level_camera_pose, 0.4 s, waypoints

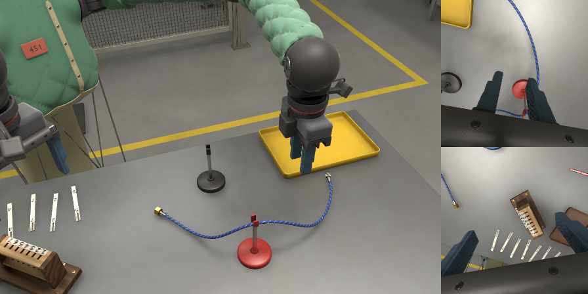R -312 425 414, 0 100 0, -60 0 -80, 110. L 132 530 569, 0 100 0, 29 0 -96, 34. Camera 714, -3 65 76, 100 5 0
R422606353500600500440500420110 L533632392500600500529500404034

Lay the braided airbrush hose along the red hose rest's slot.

L538629404500600500529500404034
